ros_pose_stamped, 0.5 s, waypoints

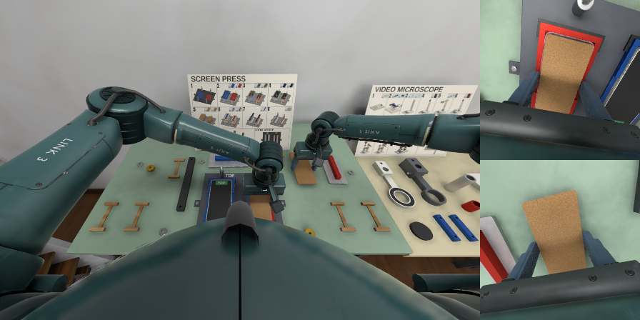R 486 -249 23, 0 0 -100, 0 100 0, 72. L 342 -65 40, 0 0 -100, 0 100 0, 67. Base. Head 0 50. Camera 106 0 522, 64 0 -77, 0 -100 0
right_pose: {position: {x: 0.4863, y: -0.2493, z: 0.0226}, orientation: {x: -0.001, y: 1.000, z: 0.000, w: 0.001}}
right_gripper: {position: 0.0717}
left_pose: {position: {x: 0.3420, y: -0.0653, z: 0.0397}, orientation: {x: -0.001, y: -1.000, z: 0.000, w: 0.001}}
left_gripper: {position: 0.0675}
base: {forward: 0.0000, left: 0.0000, turn_left: 0.000}
head: {pan: 0.000, tilt: 0.874}

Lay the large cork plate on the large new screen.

right_pose: {position: {x: 0.4863, y: -0.2494, z: 0.0227}, orientation: {x: -0.001, y: 1.000, z: 0.001, w: 0.008}}
right_gripper: {position: 0.0681}
left_pose: {position: {x: 0.3482, y: -0.0619, z: 0.0569}, orientation: {x: 0.025, y: -1.000, z: 0.000, w: 0.001}}
left_gripper: {position: 0.0752}
base: {forward: 0.0001, left: 0.0000, turn_left: 0.000}
head: {pan: -0.002, tilt: 0.872}
